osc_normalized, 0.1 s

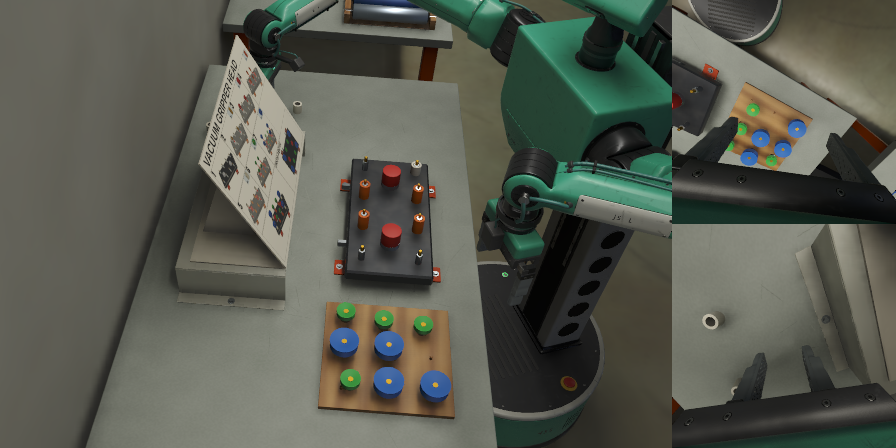R 653 -401 81, -1 0 -100, 55 84 -1, 44. L 425 381 264, 0 0 -100, 0 100 0, 110. Base. Camera 945 1016 1151, -23 -65 -72, -96 28 5

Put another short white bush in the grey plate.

[0.152, -0.029, -0.002, 0.000, 0.000, 0.000, 0.20, 0.000, 0.000, 0.000, 0.000, 0.000, 0.000, -1.00, 0.000, 0.000, 0.000]
